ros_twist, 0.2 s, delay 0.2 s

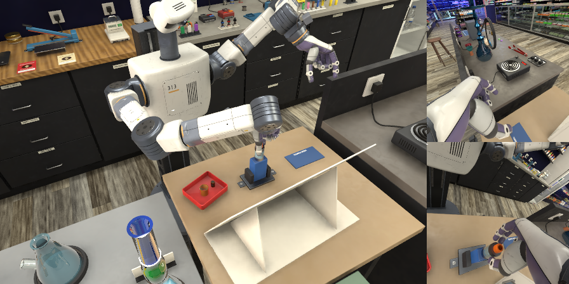R 531 51 146, 0 -1 -100, -68 73 -1, 35, tips 15 22 124, 24 72 126, 6 72 125, -10 41 66, -22 39 60. L 504 330 289, 48 -16 -87, -31 -95 0, 48, tips 16 -4 124, 15 -89 125, 6 -43 74, -10 -40 66, -21 -39 60. Base. Camera 1040 -427 743, -66 40 -64, 55 84 -4

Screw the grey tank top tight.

right_twist: {linear: {x: -0.001, y: -0.004, z: 0.000}, angular: {x: 0.00, y: 0.00, z: -0.02}}
right_gripper: {position: 0.025}
right_thumb: {thumb_x: 0.000, thumb_y: 0.013, thumb_z: 0.000}
right_index: {index_x: 0.000, index_y: -0.020, index_z: 0.000}
right_middle: {middle_x: 0.000, middle_y: -0.013, middle_z: 0.000}
right_ring: {ring_x: 0.000, ring_y: 0.000, ring_z: 0.000}
right_little: {little_x: 0.000, little_y: 0.000, little_z: 0.000}
left_twist: {linear: {x: 0.000, y: 0.000, z: 0.000}, angular: {x: 0.00, y: 0.00, z: 0.00}}
left_gripper: {position: 0.048}
left_thumb: {thumb_x: 0.000, thumb_y: 0.000, thumb_z: 0.000}
left_index: {index_x: 0.000, index_y: 0.000, index_z: 0.000}
left_middle: {middle_x: 0.000, middle_y: 0.000, middle_z: 0.000}
left_ring: {ring_x: 0.000, ring_y: 0.000, ring_z: 0.000}
left_little: {little_x: 0.000, little_y: 0.000, little_z: 0.000}
cmd_vel: {linear: {x: 0.000, y: 0.000}, angular: {z: 0.00}}
